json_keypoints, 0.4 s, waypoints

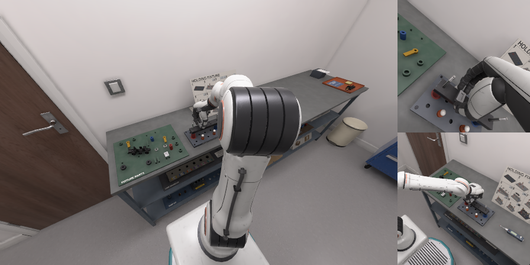R 567 -195 109, -2 0 -100, 100 9 -2, 31, tips 22 39 177, 34 92 178, 9 91 179, -14 61 79, -31 60 72. Base. Head -28 45. Camera 13 117 658, 63 -34 -70, -47 -88 0
{"arm": {"points": [569.1, -195.7, 228.6, 541.5, -197.8, 109.1, 592.5, -193.0, 108.2], "thumb": [22.3, 38.9, 176.7], "index": [33.6, 92.0, 178.2], "middle": [8.9, 90.9, 178.6], "ring": [-14.1, 61.5, 79.2], "little": [-31.2, 59.7, 72.5]}, "base": [0.0, 0.0, 0.000], "head": [-0.493, 0.778]}

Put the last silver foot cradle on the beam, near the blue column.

{"arm": {"points": [608.9, -175.9, 256.7, 575.6, -178.2, 137.2, 638.4, -172.6, 136.3], "thumb": [21.2, 34.4, 176.7], "index": [33.6, 98.0, 178.2], "middle": [9.0, 98.8, 177.6], "ring": [-14.1, 58.2, 87.6], "little": [-31.3, 57.5, 77.8]}, "base": [0.1, 0.2, 0.000], "head": [-0.492, 0.778]}
